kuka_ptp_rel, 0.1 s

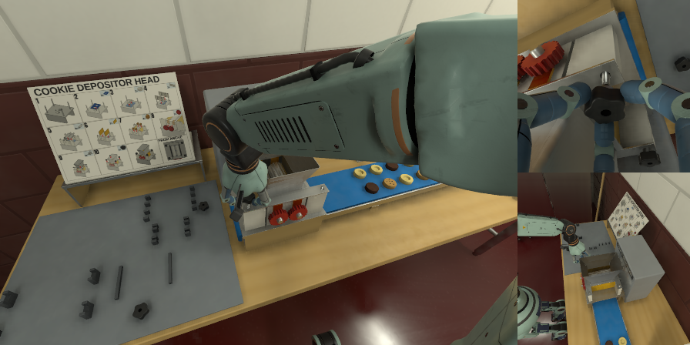R joints -23 -4 114 -18 52 -4, 388 112 1019, 22 -9 -97, 79 59 12, 29, tips 0 -21 146, 21 12 146, -20 12 145. Torso joints 184. Base. Camera 56 186 1437, 68 -21 -70, -29 -96 0

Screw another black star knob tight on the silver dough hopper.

PTP_REL {A1 0.01, A2 -0.09, A3 0.53, A4 -0.22, A5 -0.70, A6 0.19}
GRIP(14.4)
